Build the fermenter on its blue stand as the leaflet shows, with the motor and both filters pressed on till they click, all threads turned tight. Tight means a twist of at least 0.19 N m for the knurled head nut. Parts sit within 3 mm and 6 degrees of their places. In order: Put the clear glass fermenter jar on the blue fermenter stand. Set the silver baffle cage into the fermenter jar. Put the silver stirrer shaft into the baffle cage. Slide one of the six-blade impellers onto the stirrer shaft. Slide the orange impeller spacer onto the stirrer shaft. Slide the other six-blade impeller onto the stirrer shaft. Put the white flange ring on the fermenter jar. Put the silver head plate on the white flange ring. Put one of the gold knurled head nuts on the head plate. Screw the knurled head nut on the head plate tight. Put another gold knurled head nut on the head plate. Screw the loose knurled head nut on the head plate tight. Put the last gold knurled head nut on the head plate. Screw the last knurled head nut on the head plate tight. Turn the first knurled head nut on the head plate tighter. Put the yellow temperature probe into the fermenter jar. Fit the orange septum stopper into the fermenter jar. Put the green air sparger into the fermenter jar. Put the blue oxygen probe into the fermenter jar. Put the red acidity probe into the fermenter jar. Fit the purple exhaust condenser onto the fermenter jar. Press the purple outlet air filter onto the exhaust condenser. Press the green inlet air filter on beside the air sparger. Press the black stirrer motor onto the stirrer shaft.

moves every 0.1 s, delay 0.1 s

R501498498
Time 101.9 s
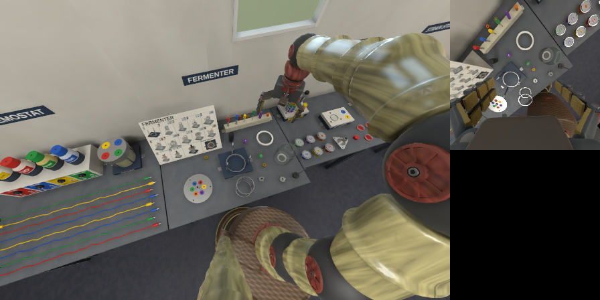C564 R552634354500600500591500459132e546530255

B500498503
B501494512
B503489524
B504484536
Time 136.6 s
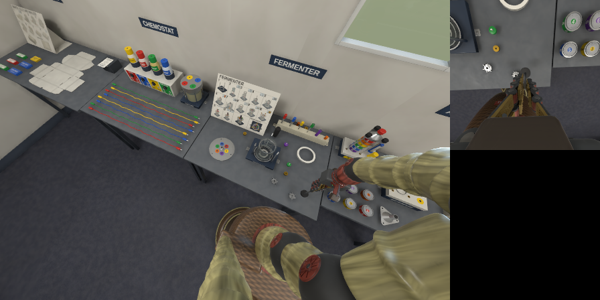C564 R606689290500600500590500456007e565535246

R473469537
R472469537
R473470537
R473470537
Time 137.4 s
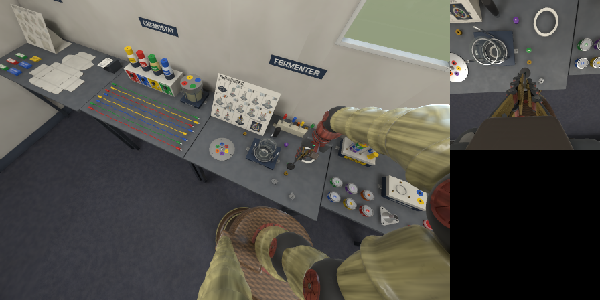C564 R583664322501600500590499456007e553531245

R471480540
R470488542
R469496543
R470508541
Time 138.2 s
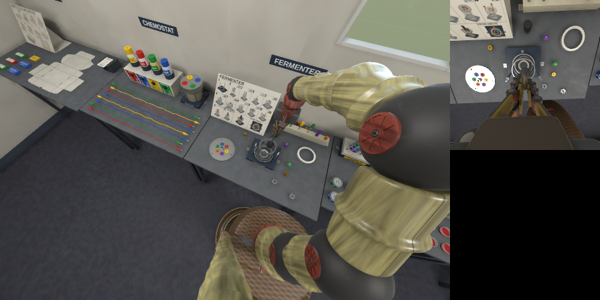C564 R561667353500600499590499456007e550536267

R500542500
R501535498
R501527498
R500518498
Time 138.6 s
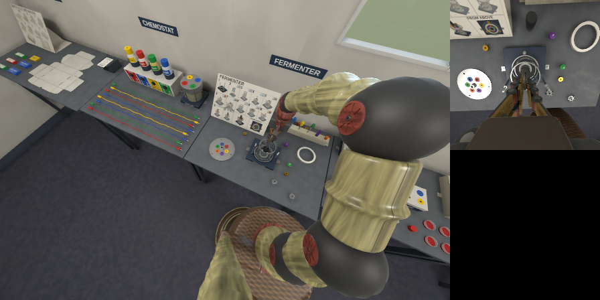C564 R560684354500600500590500456007e551543277

R500512498
R501505499
hold
R501499499
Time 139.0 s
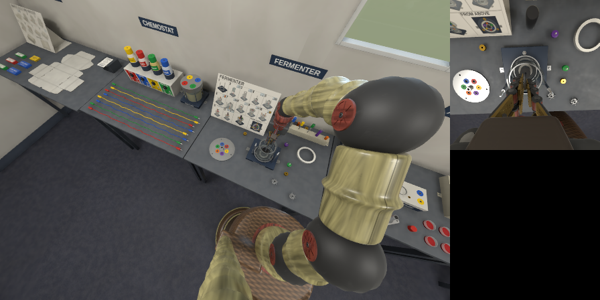C564 R560689354500600500590500456007e551545281

hold
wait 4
R501497498
hold
R501498498
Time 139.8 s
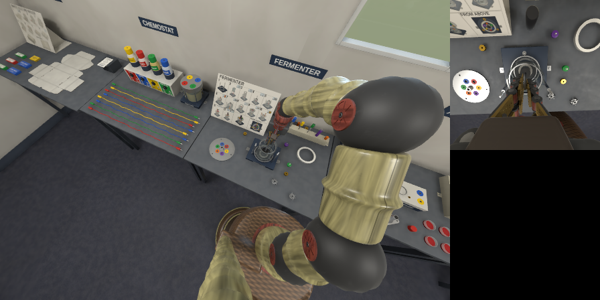C564 R560689354500600500590500456007e551545281

hold
hold
R500506498
R500513497
R500515497
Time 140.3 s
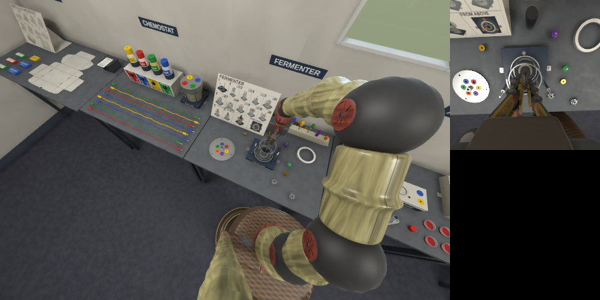C564 R561690354500600501590500456007e552546281

R501512499501500499500
R501509498
R500507498
R500503498
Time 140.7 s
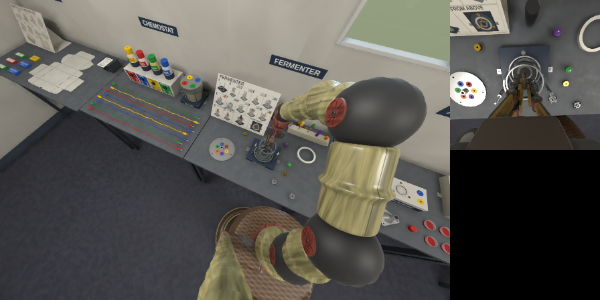C564 R561697353501600501590500456007e552548284

hold
R501500498
hold
R500498499
hold
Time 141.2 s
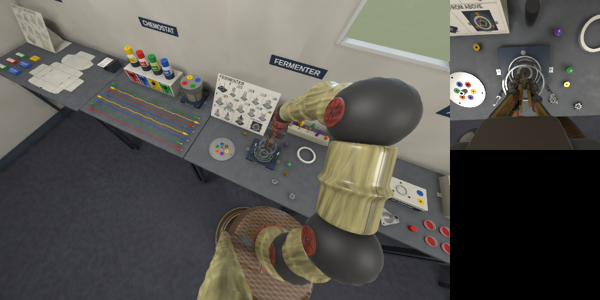C564 R561698354501600501590500456007e552549285

hold
hold
R501498498500500500513
hold
hold
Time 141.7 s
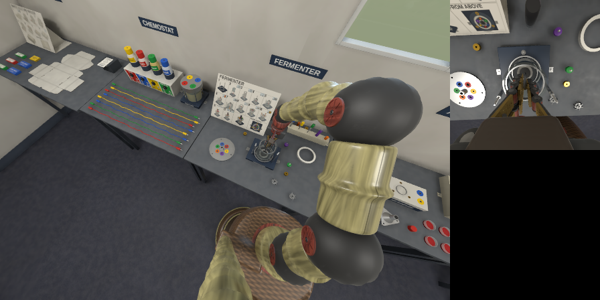C564 R561698353501600501590500456007e552549285

hold
hold
hold
R500498499
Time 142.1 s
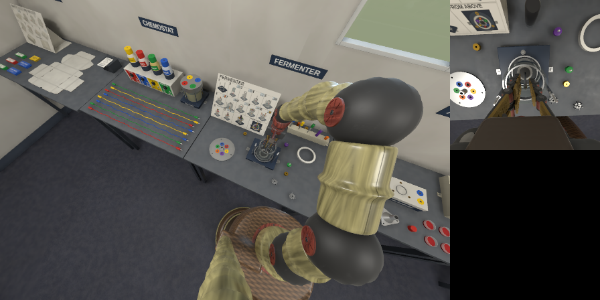C564 R561698353501600501590500456020e552549285

R500490499
R501479498500499501536
R503468491500498501500
R506463481499497500500
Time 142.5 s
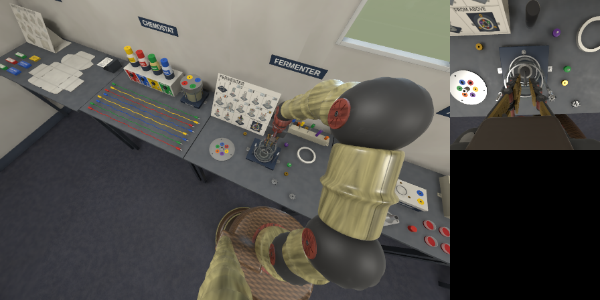C564 R561692353500600501590500457020e552547282

R510472467499495500500
R513488454499493500500
R514506451500493500500
R514518454500493500500
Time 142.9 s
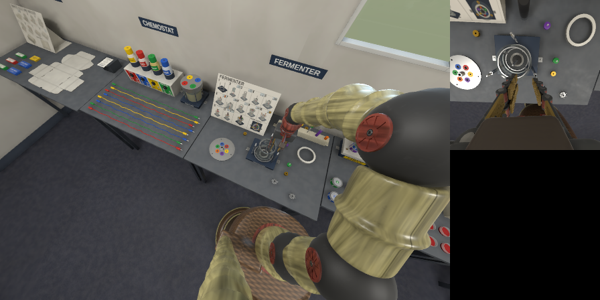C564 R565684338500600500593500464040e552539269

R512529460499493500500
R510537465499494500500
R509541467499495500500
R509541467500495500500
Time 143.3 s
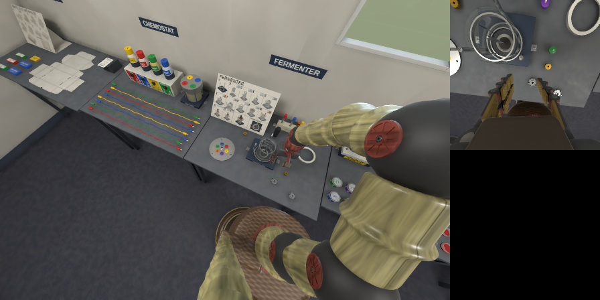C564 R569698323500600500596500473056e555540267

R509539469500495500500
R508536471500496499500
R506527478500497499500
R504517485501498500500
